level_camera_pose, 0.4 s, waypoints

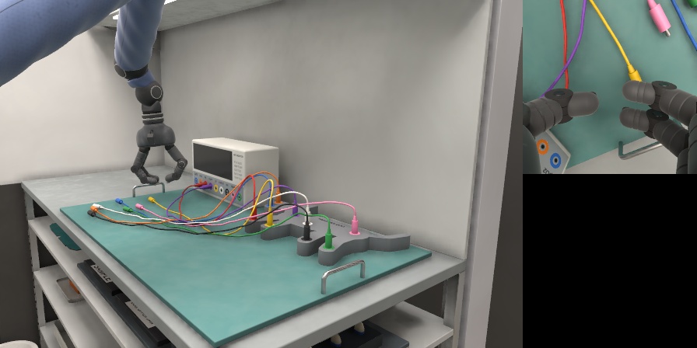R -294 269 1236, 9 100 2, -100 9 -2, 21, tips 0 -22 158, 15 21 160, -15 21 160. Base. Camera 1230, 0 19 98, 100 0 0
R426567559509600502400509498021t500500500i500500500m500500500 B500500500

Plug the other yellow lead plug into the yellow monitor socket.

R420573555498600506411501454021t500500501
